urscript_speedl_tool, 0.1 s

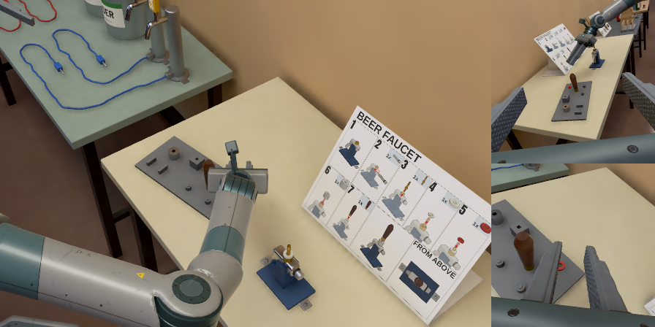R -11 1070 987, 2 57 82, 100 0 -2, 30. L -577 880 1247, 87 16 -46, -48 9 -87, 128. Base. Camera 1209, 0 73 68, 100 0 0

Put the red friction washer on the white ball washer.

speedl(in_tool([0.013, -0.015, 0.031, 0.06, 0.00, -0.12]), a=5) # right
rq_move(195) # right
speedl(in_tool([-0.002, -0.003, -0.003, 0.00, 0.00, 0.00]), a=5) # left
rq_move(0) # left
set_base([0.000, 0.000, 0.00])
